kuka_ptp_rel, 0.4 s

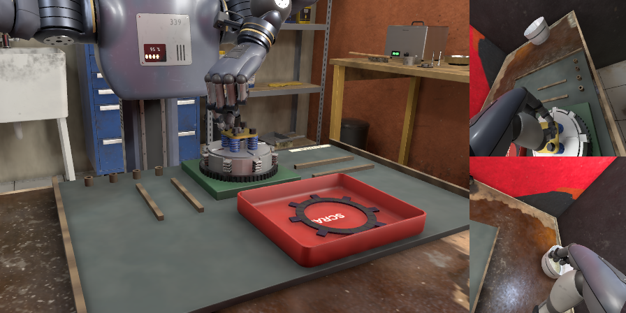R joints 111 70 -72 117 -102 106 -117, 461 -346 297, 0 0 -100, 92 -39 0, 96, tips 15 -12 123, 21 106 124, 4 106 125, -13 107 122, -28 104 102. L joints 124 34 -123 123 91 -31 26, 432 24 108, 0 1 -100, -46 89 0, 0, tips 15 -36 123, 16 -56 125, 7 -45 63, -10 -43 56, -22 -42 50. Torso joints 519. Camera 1061 -232 268, -87 38 -31, 40 92 2

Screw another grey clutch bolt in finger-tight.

R: PTP_REL {A1 0.03, A2 0.05, A3 0.03, A4 -0.05, A5 0.03, A6 0.00, A7 -0.08}
L: PTP_REL {A1 -21.52, A2 3.55, A3 23.71, A4 -11.36, A5 20.82, A6 -21.01, A7 -50.03}
